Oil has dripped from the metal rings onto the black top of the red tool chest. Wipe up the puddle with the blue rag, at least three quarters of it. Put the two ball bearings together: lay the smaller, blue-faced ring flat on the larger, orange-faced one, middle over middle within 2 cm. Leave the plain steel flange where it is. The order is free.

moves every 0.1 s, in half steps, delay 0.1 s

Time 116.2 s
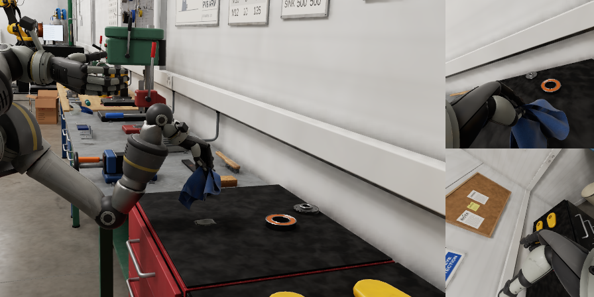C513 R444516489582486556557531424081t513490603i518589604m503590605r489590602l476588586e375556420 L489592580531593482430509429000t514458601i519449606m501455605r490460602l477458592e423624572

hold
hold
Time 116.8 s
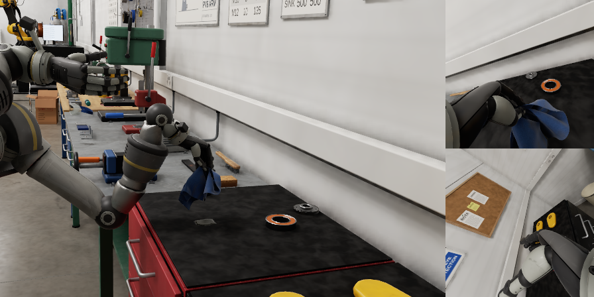C513 R444516489582486556557531424081t513490603i518589604m503590605r489590602l476588586e375556420 L489592580531593482430509429000t514458601i519449606m501455605r490460602l477458592e423624572

hold
hold
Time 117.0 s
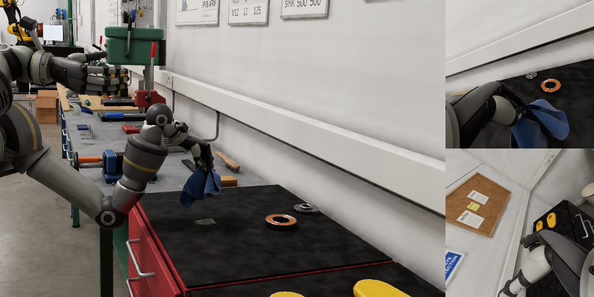C513 R444516489582486556557531424081t513490603i518589604m503590605r489590602l476588586e375556420 L489592580531593482430509429000t514458601i519449606m501455605r490460602l477458592e423624572

hold
hold
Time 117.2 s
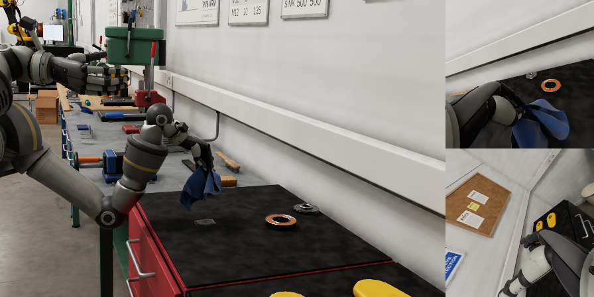C513 R444516489582486556557531424081t513490603i518589604m503590605r489590602l476588586e375556420 L489592580531593482430509429000t514458601i519449606m501455605r490460602l477458592e423624572

hold
hold
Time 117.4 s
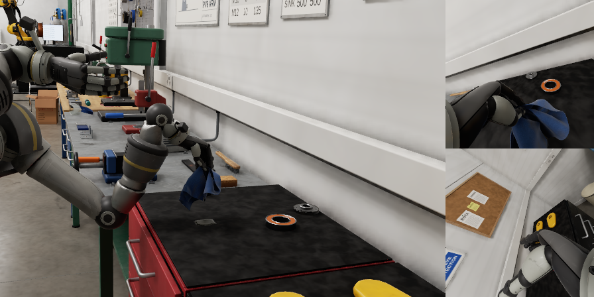C513 R444516489582486556557531424081t513490603i518589604m503590605r489590602l476588586e375556420 L489592580531593482430509429000t514458601i519449606m501455605r490460602l477458592e423624572

hold
L502520500
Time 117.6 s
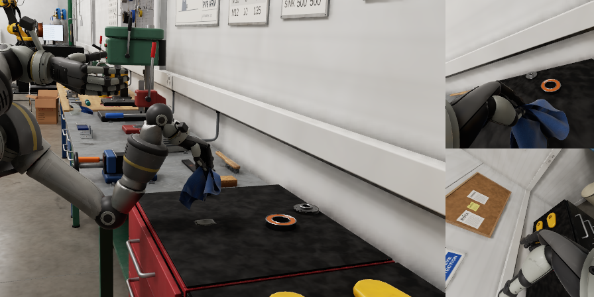C513 R444516489582486556557531424081t513490603i518589604m503590605r489590602l476588586e375556420 L489592580531593482430509429000t514458601i519449606m501455605r490460602l477458592e423624572

L502544500
L502566498
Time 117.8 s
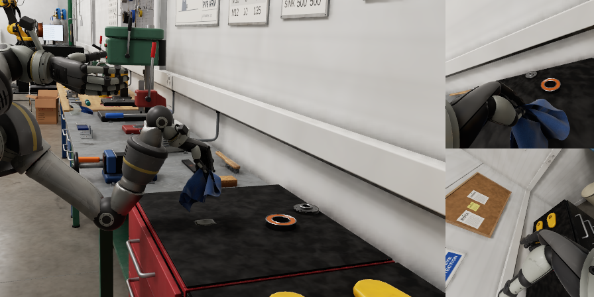C513 R444516489582486556557531424081t513490603i518589604m503590605r489590602l476588586e375556420 L489597580531593482430509429000t514458601i519449606m501455605r490460602l477458592e421627572

L504578497
L506586497
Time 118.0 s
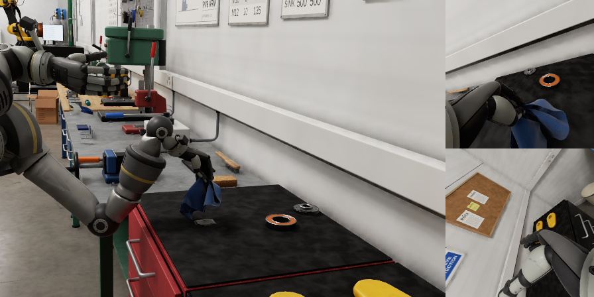C513 R444516489582486556557531424081t513490603i518589604m503590605r489590602l476588586e375556420 L489603580531593482430509429000t514458601i519449606m501455605r490460602l477458592e418630572

L504586497
L504578497
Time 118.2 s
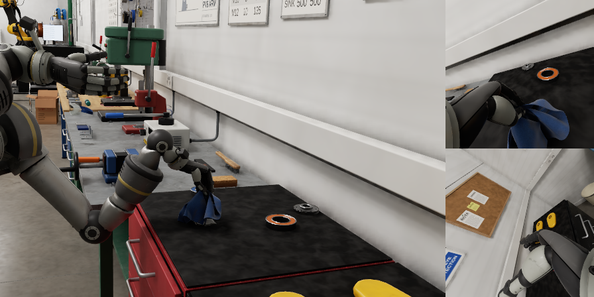C513 R444516489582486556557531424081t513490603i518589604m503590605r489590602l476588586e375556420 L490615579531593482430509429000t514458601i519449606m501455605r490460602l477458592e410638571

L501566494
L497550482
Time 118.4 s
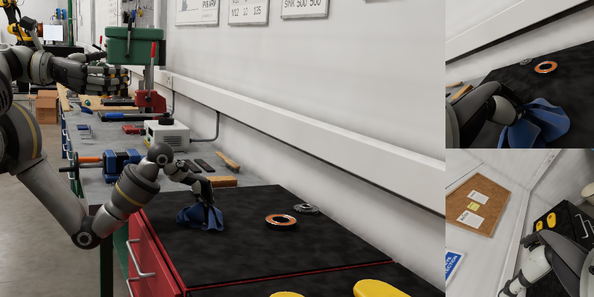C513 R444516489582486556557531424081t513490603i518589604m503590605r489590602l476588586e375556420 L490621579531593482430509429000t514458601i519449606m501456605r490460602l477458592e408639570

L495538470
L517524468
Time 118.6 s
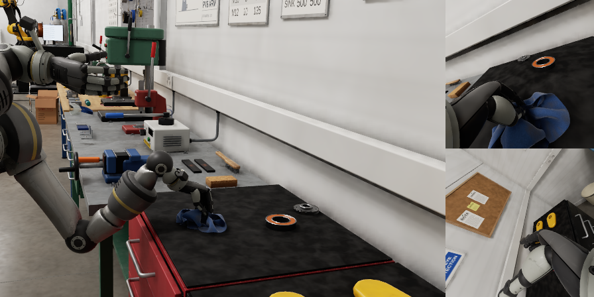C513 R444516489582486556557531424081t513490603i518589604m503590605r489590602l476588586e375556420 L490626577531593482430509429000t514458601i519449606m501456605r490460602l477458592e404642569

L543514480
L555506510
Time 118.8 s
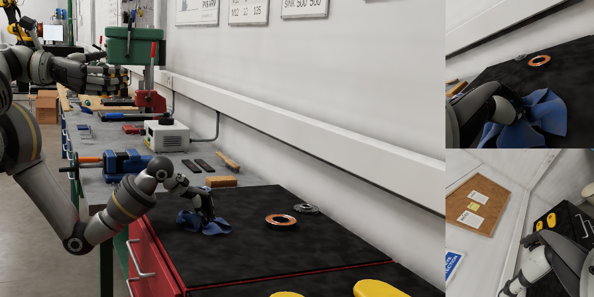C513 R444516489582486556557531424081t513490603i518589604m503590605r489590602l476588586e375556420 L494628573531593482430509429000t514458601i519449606m501456604r490461602l477458592e404642567

L548504542
L521504561e511492539
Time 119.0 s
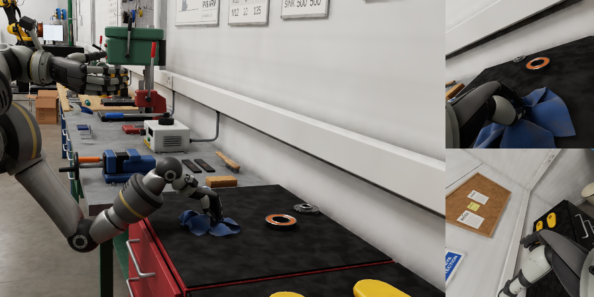C513 R444516489582486556557531424081t513490603i518589604m503590605r489590602l476588586e375556420 L499628577531593482430509429000t514458601i519449606m501456604r490462601l477458592e408639569

L490504565
L459504552
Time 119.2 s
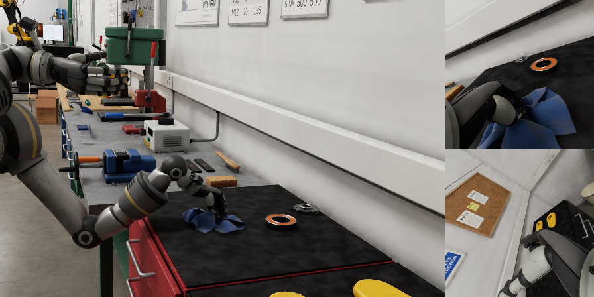C513 R444516489582486556557532424081t513490603i518589604m503590605r489590602l476588586e375556420 L500628582531593482430509429000t514458601i519449607m501456604r490462601l477458592e408639571

L436504530
L425504502
